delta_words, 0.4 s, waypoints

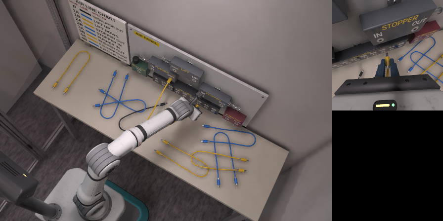R 193 1484 637, 40 82 41, 72 0 -70, 13. Base. Camera 2536, 4 92 39, 100 -4 0

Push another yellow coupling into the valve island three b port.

R right 4 down 72 away 16 ccw 13 close 13 B500500500
